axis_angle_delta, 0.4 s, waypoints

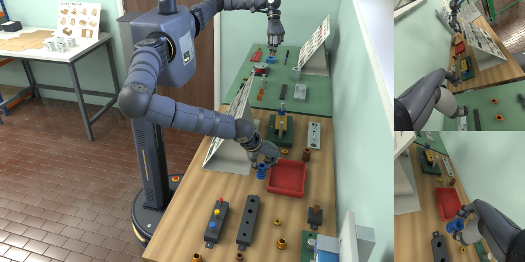R 503 -346 950, -1 1 -100, 70 71 0, 24, tips 15 26 124, 24 65 126, 6 65 125, -10 43 56, -22 42 51. L 418 399 1094, 0 0 -100, -33 94 0, 57, tips 15 -11 124, 24 -82 125, 6 -83 126, -10 -40 66, -21 -40 59. Base. Camera 582 -1195 1672, -28 78 -56, 95 32 -4

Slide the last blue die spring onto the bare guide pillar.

right position: 5.0 13.8 2.3; rotation: 0.00 -0.01 1.00 21.3; gripper: 0.9; thumb: 0.2 1.5 -0.4; index: -0.2 -0.9 -0.3; middle: 0.0 -0.7 -0.3; ring: 0.0 0.0 0.0; little: 0.0 0.0 0.0
left position: 0.0 0.0 0.0; rotation: -0.87 0.48 -0.15 0.1; gripper: 5.7; thumb: 0.0 0.0 0.0; index: 0.0 0.0 0.0; middle: 0.0 0.0 0.0; ring: 0.0 0.0 0.0; little: 0.0 0.0 0.0
base: 0.0 0.0 0.0
